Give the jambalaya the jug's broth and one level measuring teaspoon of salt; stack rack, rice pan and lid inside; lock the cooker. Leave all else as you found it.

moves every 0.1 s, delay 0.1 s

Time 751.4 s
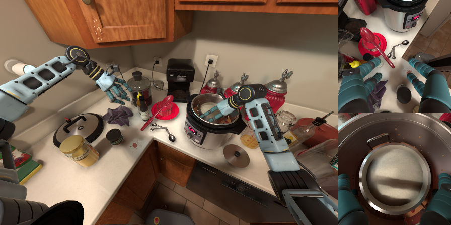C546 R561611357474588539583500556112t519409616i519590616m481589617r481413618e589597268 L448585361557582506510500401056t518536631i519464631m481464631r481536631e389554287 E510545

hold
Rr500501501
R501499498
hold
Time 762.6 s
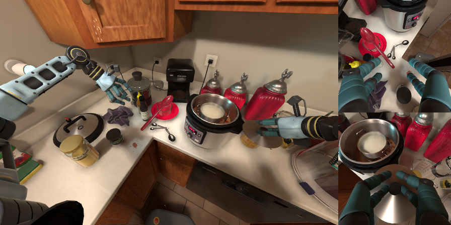C546 R588586321489577563599500517012t519485630i519513629m481519631r481481631e612596234 L448585361557582506510500401056t518536631i519464631m481464631r481536631e388553288 E510545

R462479546501495501500t500508497i500488494m500481492r500519492
R462484549502495501500i500491495r500519492
R462488551502495501500i500496498
R463492552501495500500t500499501i500502501m500486495r500515495
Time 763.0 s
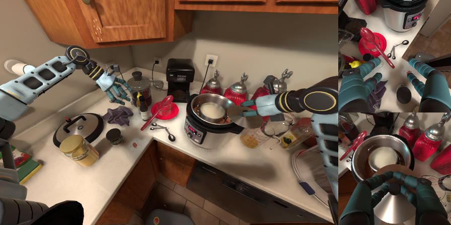C546 R577580336486577562598500522000t519491627i519504625m481518631r481482631e611591249 L448584361557582506510500401056t518536631i519464631m481464631r481536631e388553288 E510545

R463494552501495500500t500493503i500511505m500496499r500504499
R464497551502495500500t500492503i500511504m500497499
R465499549502495500500t500498500i500503501m500490496r500511496
R473505539t500506497i500492496m500482493r500518493
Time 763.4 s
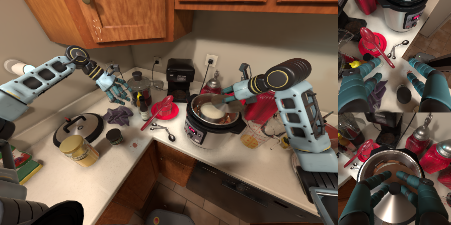C546 R563579356482577561596501528012t519485630i519513629m481519631r481481631e598586270 L448585361557582506510500401056t518536631i519464631m481464631r481536631e389553287 E510545

R483510523t500508496i500488495m500481492r500519492
R493512509
Rt500502499i500496498m500482493
R501503499501499501500t500499501i500501501m500486495r500515495
